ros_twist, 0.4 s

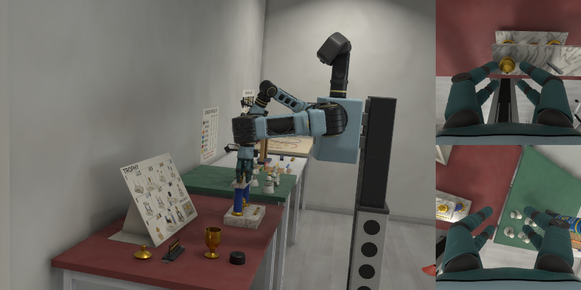R 455 -346 364, 41 -11 -91, 33 -91 25, 48, tips 19 -32 131, 19 32 131, -19 33 131, -19 -33 131. L 392 -22 198, 0 0 -100, 2 -100 0, 34, tips 18 25 131, 19 -25 131, -19 -24 131, -19 24 131. Base. Camera 57 1757 587, 25 -96 -14, -96 -26 6

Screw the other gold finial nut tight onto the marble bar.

right_twist: {linear: {x: 0.000, y: 0.000, z: 0.000}, angular: {x: 0.00, y: 0.00, z: 0.00}}
right_gripper: {position: 0.049}
right_thumb: {thumb_x: 0.000, thumb_y: 0.000, thumb_z: 0.000}
right_index: {index_x: 0.000, index_y: 0.000, index_z: 0.000}
right_middle: {middle_x: 0.000, middle_y: 0.000, middle_z: 0.000}
right_ring: {ring_x: 0.000, ring_y: 0.000, ring_z: 0.000}
left_twist: {linear: {x: 0.024, y: -0.032, z: 0.001}, angular: {x: 0.00, y: 0.00, z: 2.10}}
left_gripper: {position: 0.034}
left_thumb: {thumb_x: 0.000, thumb_y: 0.000, thumb_z: 0.000}
left_index: {index_x: 0.000, index_y: 0.000, index_z: 0.000}
left_middle: {middle_x: 0.000, middle_y: 0.000, middle_z: 0.000}
left_ring: {ring_x: 0.000, ring_y: 0.000, ring_z: 0.000}
cmd_vel: {linear: {x: 0.000, y: 0.000}, angular: {z: 0.000}}
